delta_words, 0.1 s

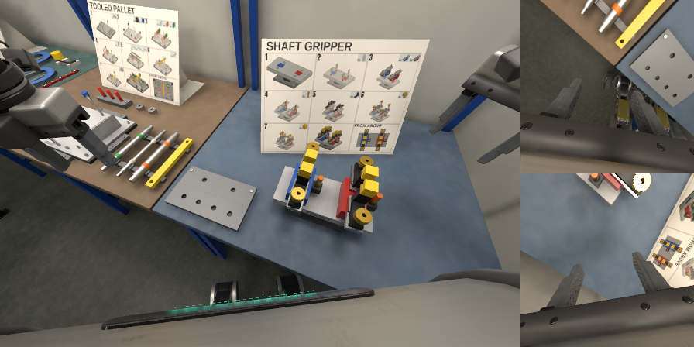R 345 213 223, 0 100 0, -49 0 87, 70. L -313 244 202, 0 100 0, 99 0 12, 70. Base. Head -6 54. Camera 431, 0 81 58, 100 0 0

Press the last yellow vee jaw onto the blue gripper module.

done
